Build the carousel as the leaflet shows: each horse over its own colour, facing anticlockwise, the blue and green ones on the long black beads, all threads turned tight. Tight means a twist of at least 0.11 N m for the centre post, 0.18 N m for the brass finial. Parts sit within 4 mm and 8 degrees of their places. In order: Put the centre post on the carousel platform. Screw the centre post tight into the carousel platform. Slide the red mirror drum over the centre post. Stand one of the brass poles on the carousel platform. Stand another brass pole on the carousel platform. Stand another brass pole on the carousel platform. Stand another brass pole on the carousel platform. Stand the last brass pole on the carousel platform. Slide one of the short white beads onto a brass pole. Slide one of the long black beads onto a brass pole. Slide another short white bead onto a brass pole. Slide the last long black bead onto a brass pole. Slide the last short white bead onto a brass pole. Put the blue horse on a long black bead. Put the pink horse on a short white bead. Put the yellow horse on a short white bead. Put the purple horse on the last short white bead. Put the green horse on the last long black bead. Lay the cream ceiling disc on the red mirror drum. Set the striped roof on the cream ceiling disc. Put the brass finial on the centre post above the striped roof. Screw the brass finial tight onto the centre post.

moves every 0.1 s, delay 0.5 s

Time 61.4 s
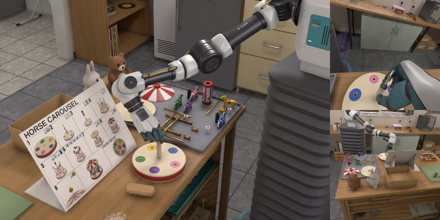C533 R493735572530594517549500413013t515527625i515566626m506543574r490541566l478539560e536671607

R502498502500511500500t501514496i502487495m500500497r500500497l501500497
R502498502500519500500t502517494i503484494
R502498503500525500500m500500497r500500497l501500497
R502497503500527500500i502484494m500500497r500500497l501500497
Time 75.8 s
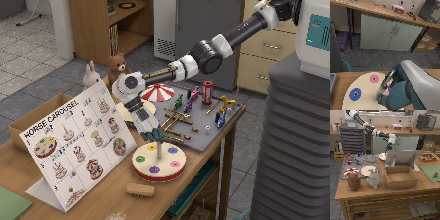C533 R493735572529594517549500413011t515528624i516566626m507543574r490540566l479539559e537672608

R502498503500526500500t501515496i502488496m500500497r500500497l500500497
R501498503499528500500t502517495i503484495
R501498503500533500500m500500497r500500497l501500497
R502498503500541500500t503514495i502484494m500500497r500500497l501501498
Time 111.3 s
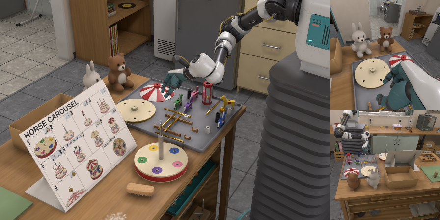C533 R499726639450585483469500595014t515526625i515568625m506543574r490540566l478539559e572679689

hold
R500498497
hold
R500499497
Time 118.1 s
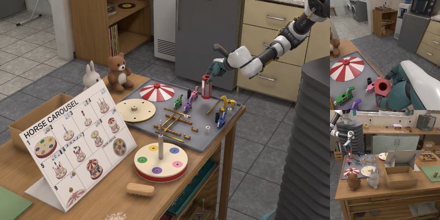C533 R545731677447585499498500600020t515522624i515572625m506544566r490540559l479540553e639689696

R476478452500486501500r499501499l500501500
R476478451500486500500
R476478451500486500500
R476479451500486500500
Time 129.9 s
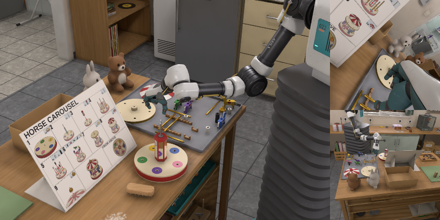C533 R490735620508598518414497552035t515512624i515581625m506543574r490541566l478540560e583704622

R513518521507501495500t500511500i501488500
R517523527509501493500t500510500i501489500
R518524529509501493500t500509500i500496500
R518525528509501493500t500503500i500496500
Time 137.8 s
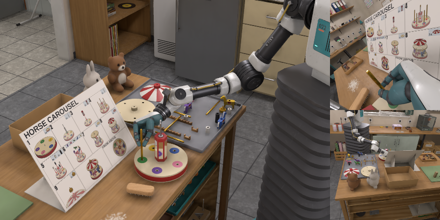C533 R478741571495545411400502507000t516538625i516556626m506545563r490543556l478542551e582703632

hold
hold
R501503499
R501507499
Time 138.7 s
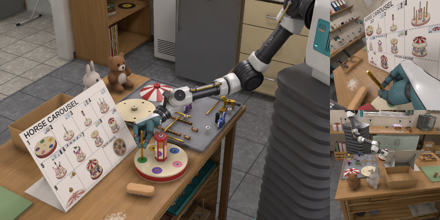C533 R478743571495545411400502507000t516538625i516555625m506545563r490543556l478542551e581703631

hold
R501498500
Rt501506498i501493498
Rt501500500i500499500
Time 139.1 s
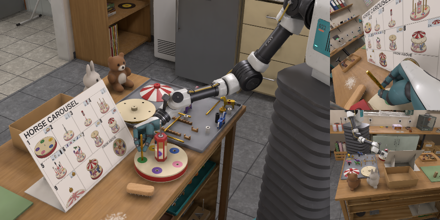C533 R478747571495545411400503507000t516538625i516555625m506545563r490543556l478542551e580703630

Rt500498500i500502500
Rt500496500i499504500
Rt500493499i499508499m500500502r500499502l500499501
Rm500497504r500498506l501497503
Rt500497500m500500505r500499504l500498504
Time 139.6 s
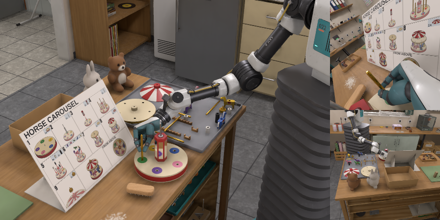C533 R478747571495545411400503507000t516537625i516555626m506545563r490543556l478542551e580703630

Ri500501500m500500504r500497504l501499506
Rm500502505r500499505l501499505
Rt499501500m500500506
Rr500501503l500500502
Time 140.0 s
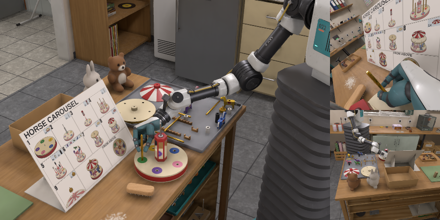C533 R478747571495545411400503507004t516533625i516559625m507545563r490543556l478542551e580703630

hold
Rm500500501r500500501l500500501
R502497501r500500501
R503493511502500500500
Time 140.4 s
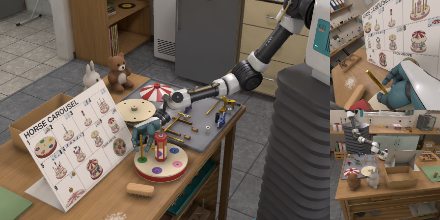C533 R478747571495545411400503507009t516530625i515564625m507544569r490539562l479539557e580703630

R505489522504501499500
R509490527509502497500
R512494526514503496500
R514497523517504495500
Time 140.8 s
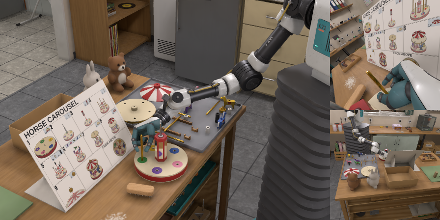C533 R478747571495545411400503507008t515530625i515563625m507544574r490540565l478539559e580703630

R514499522518505495500
R513499522519505494500
R513500523519505494500
R513500522519504494500
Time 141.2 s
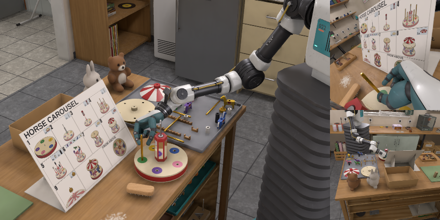C533 R480744579495553415401505509008t515530625i515563625m507544574r490540566l479539560e583704636

R513501522519504494500
R512499522519504495500
R513500522519505495500
R513500522519505494500
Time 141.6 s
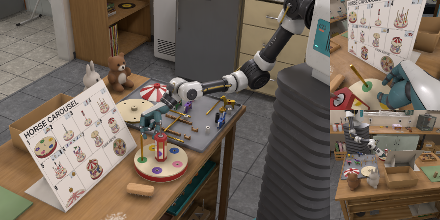C533 R485745589495573431402509517008t515530625i515563625m507544574r490540566l479539560e589706639

R513501521518504494500
R512501521518504494500
R513501522519504494500
R512501522519505494500
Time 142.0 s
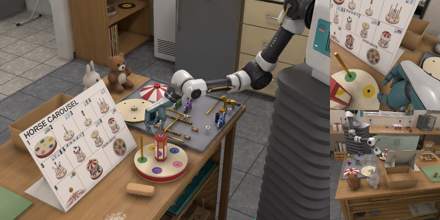C533 R489746600497588453404511526008t515530625i515563625m507544574r490540566l479539560e592707640

R512501522519505494500
R512502521519505494500
R512502521519504494500
R513502521519504494500
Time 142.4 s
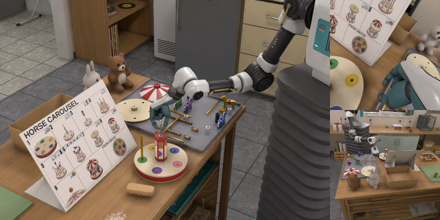C533 R494747609502597476407511535008t515530625i515563625m507544574r490540566l479539560e593708638

R513502522519504494500
R512502522518505495500
R511503520517504495500
R509505516514503496500
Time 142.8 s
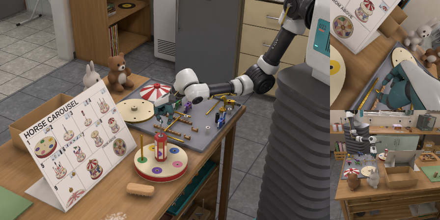C533 R499749619509600501410508543008t515530625i515563625m507544574r490540566l479539560e593708633

R507507511510502497500
R504505506506502498500
hold
hold
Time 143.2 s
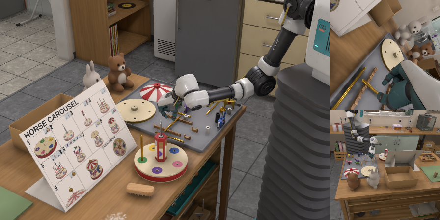C533 R504750629518595525414503550008t515530625i515563625m507544574r490540566l479539560e594709630

R501499499
hold
hold
R501506499
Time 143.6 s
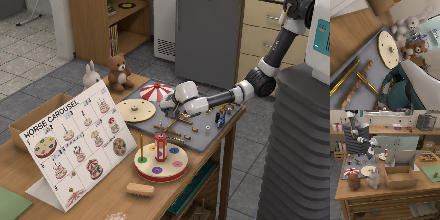C533 R507752634522591536415500553008t515530625i515563625m507544574r490540566l479539560e594709628

R501514499
R501517500
R501514500500499501500
R501509500
R501506499
hold
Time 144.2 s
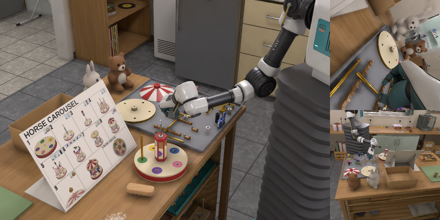C533 R507753634523591536415500553008t515530625i515563625m507544574r490540566l479539560e593709628

hold
hold
Rt500506500i500497501
hold
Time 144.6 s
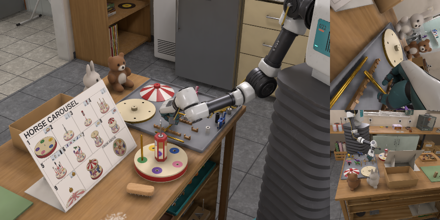C533 R507760634522591536415500552008t515530625i515563625m507544574r490540566l479539560e594709627

Rt500506500i500495500
Rt500506500i501493500
Rt500501500i501493500
Rt500500499i501494499
R501498500t501506498
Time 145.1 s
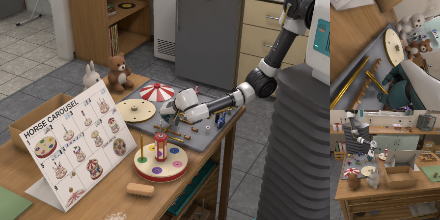C533 R507760634522591536415500552007t515531625i515563625m507544574r490540566l479539560e594709627

R501492500t501512497i501493497m500500499r500500499l500500499
R500484499t501516495i501490496m500500497r500500497l501500497
R499477496497500501500t501515495i502487495
R498475493493499502500m500500497r500500497l501501497
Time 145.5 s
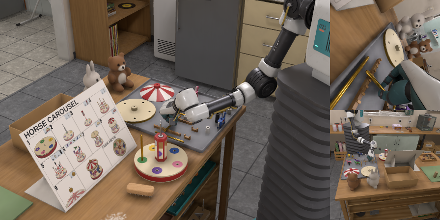C533 R507760634522591536415500552000t515536625i516557626m507544574r490540566l479539560e594709627

R496479489488497504500t502513496m500500497r500500497l501501497
R494484485484496505500m500500497
R494487482481495506500m500500497r500500497l500500498
R493486481480495507500
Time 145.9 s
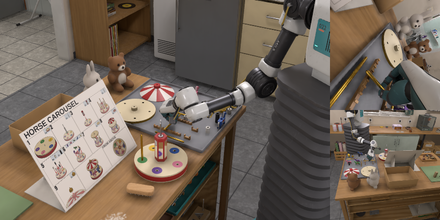C533 R507758634522591536415500552000t515538625i516556626m507544573r490540565l479539559e594709627

R493487482480495507500m500500497r500501497l500500498
R493488482480496507500
R493488482480496507500m500500497l500501498
R494488482481495506500
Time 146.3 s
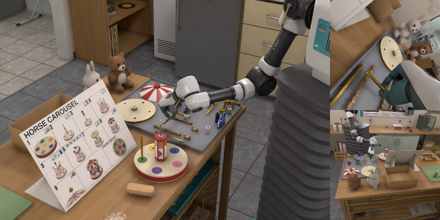C533 R505750630517596523413503549000t515539625i516556626m507544569r490540561l479540555e595709631

R493488482481495506500m500501498r499501499
R493488482481495507500
R493488482480496507500r500501499l500501499
R493489482480495507500
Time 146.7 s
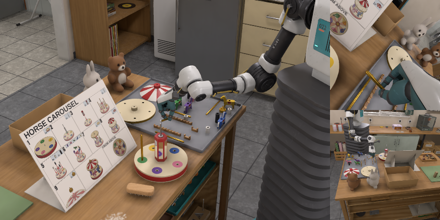C533 R501746620506600493409508541000t515539625i516556626m507544565r490541558l479540552e596708641

R492489482480495507500
R493490482480495507500r500501499
R493490482480496506500
R492490481481496506500
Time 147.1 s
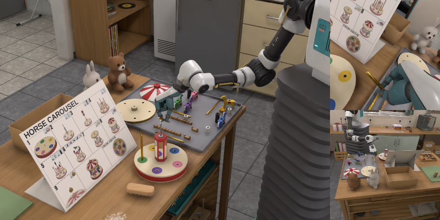C533 R497741612498595468406509532000t515539625i516556626m507545563r490542557l478541551e597706649

R492490481481496507500
R492490481481495507500
R492490482480495507500
R492491481481495507500
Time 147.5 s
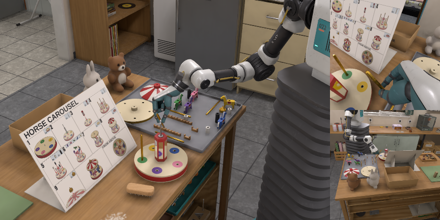C533 R495738605494584446403509525000t515539625i516556626m507545563r490542556l478542551e597704654

R493500483483496506500
R494509485485497505500
R497516490490498503500
R499517495
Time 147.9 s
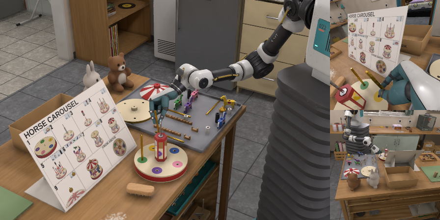C533 R491734597491566425402506517000t515539625i516556626m507545563r490543556l478542551e596703657

R501511499
hold
R501499499
hold
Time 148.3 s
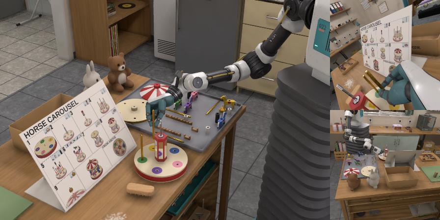C533 R488733590492545411400501510000t515539625i516556626m507545563r490543556l478542551e594703655

hold
R502502499500501499500
R503505498500501498500
R503507498500501498500
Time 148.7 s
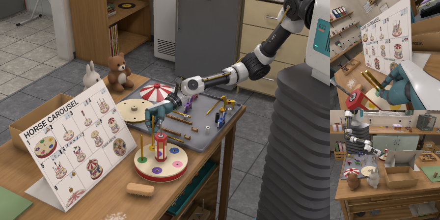C533 R488738589492542410400500509000t515539625i516556626m507545563r490543556l478542551e592703653

R501506498
R501505499
R501504500
R501502500
hold
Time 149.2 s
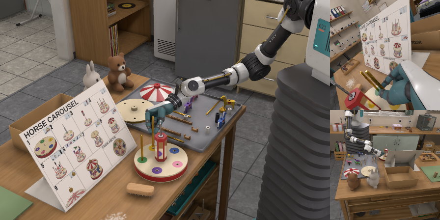C533 R488739589492542410400501510000t515539625i516556626m507545563r490543556l478542551e593704652

hold
hold
R501503499
R500508499
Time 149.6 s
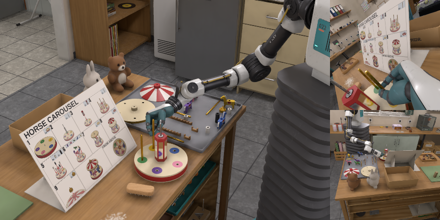C533 R488742589492542410401502510000t515539625i516556626m507545563r490543556l478542551e593704651

R500509499500500499500
R500507499
R501504499
hold
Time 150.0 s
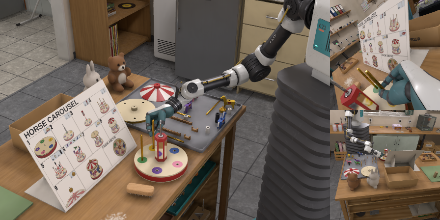C533 R488743589492542410401502510000t515539625i516556626m507545563r490543556l478542551e593704651

hold
Rt502509497i502490496
Rt501503499i501497499
Rt500499500i500501500
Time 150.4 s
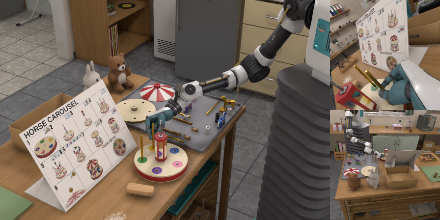C533 R488747589492542410401503510000t515539625i516556626m507545563r490543556l478542551e591704650

Rt500497500i499503500
Rt500495500i499505500
Rt500492499i499508499m500498503r500500503l500499504
Rt500494500i499505500m500499503r500499503l500499503
Rt500497500i500502500m499499507r500498507l501498506
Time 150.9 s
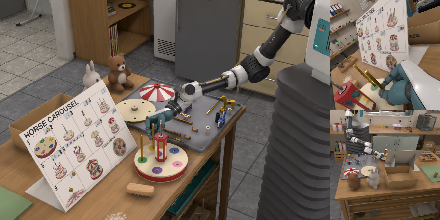C533 R488747589492542410401503510000t515538625i516556626m507545563r490543556l478542551e591704649

R501498500r500499503l500500503
R502498506502498502500l500500503
R502498511505496503500m500500502r500500502l500500502
R502498513505495503500m500500502
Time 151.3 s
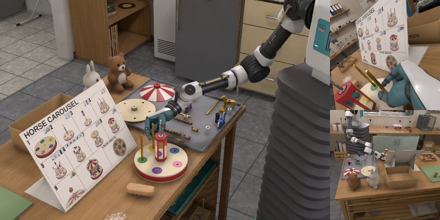C533 R488747589492542410401503510007t515531624i515563625m507544565r490542557l478541553e591704649

R503499510504495502500m500500502
R502499506503497501500m500500502r500500502l501500501
Rm500500502
Rm500500502r500500502
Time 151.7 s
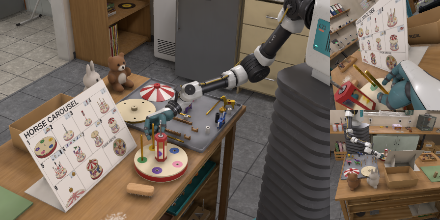C533 R488747589492543410400502509009t515530625i515564626m506543570r490541561l478540556e591704650

Rl500499501
Rr500499501
R502498504502499501500t500506500i500494500
R503499511505496503500
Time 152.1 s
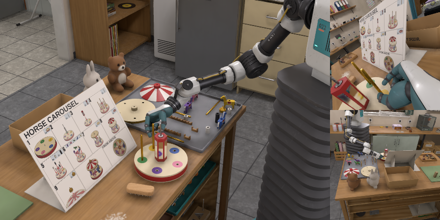C533 R489747594496548412400499503009t515530625i516564626m506543572r490541564l478540558e590702654

R504499520508492504500t500506500i500494500
R505499528511489506500t501504499i501496499
R505499533513487507500t501508498i502492498m500500498r500501498l500501498
R506500534515486508500t500501500i500499500m500501500r499500500l501500500
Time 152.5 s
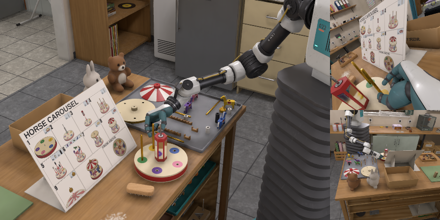C533 R489747594497549413400498503007t515531625i516563626m506543574r490540566l479539560e590701655

R507500534515486507500m500500501r500500501
R507500534515486507500l500500501
R507499534514486507500
R507499533514486507500
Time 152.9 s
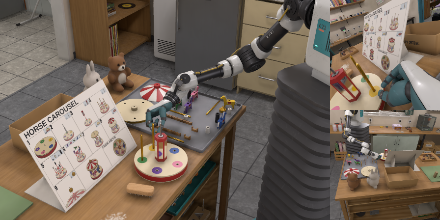C533 R490748603503559419401492491000t515537624i516556625m506543574r490540566l479539560e588698660

R507500533514486507500
R507500533515486508500
R507500533515487508500
R507500533514487507500
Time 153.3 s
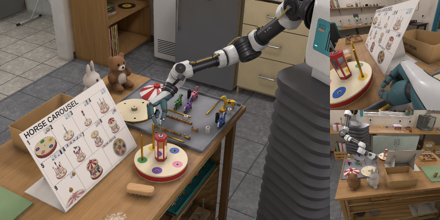C533 R493749618510574434405486470000t515538624i516556626m506543575r490540566l479539560e586691669

R508501533514486507500
R508501534515486507500
R508501533515486507500
R508500533515486507500
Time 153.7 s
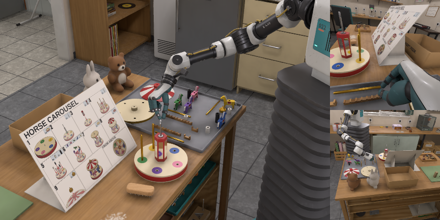C533 R495750632512587452415484450000t515538624i516556626m506543575r490540566l478539560e584685675

R508501533514486507500
R508501533514487507500
R507503528512489507500
R506506522510491505500
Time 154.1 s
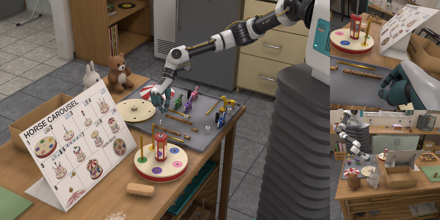C533 R498752647510596472427488433000t515538624i516556626m506543575r490540566l478539560e583679681

R504506513506494503500
R502503505
hold
hold
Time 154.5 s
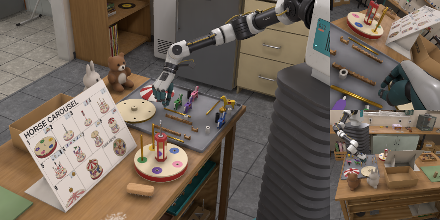C533 R500753661504600492442496419000t515538624i516556626m506543575r490540566l478539560e584674685

hold
R501503499
R501509498
R500512498
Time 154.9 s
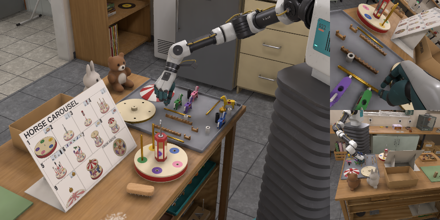C533 R501755666500600499448500415000t515538624i516556626m506543575r490540566l478539560e584673686

R500511498
R499509497501499500500
R499507495501496500500
R496503492501493500500
R493501490500490500500
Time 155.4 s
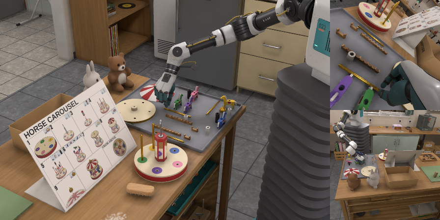C533 R501758666500600499448500415000t515538624i516556626m506543575r490540566l478539560e584675684

R490501489500489500500i500501500
R488501489500489500500
R488501490500490500500t499502499i500501500
R489501490500491500500i500501500
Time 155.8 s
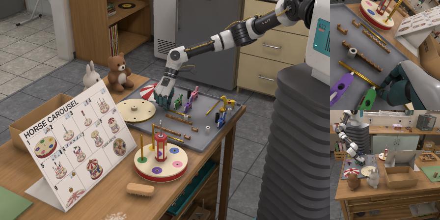C533 R501762665500600500451500413000t515537625i516555625m506543575r490540566l478539560e582679680

R492500491500493500500t498502499
R495498493500495500500
R498495496500497500500
R501490498t500505499i501496499m500500498r500500499l500500499
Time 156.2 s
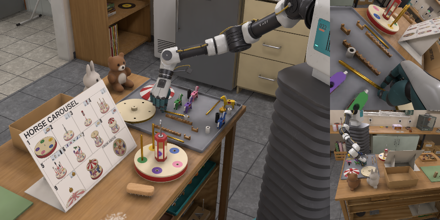C533 R497762662500600500463500407000t516536625i516556625m506543575r490540566l478539560e575682672

R503483499t501507498i501493498m500500497r500500497l500500497
R504480500t501507498i501493498m500500497l501500497
R503485499t500497501i499503501m500500501r500500501l501500501
Rl500500502
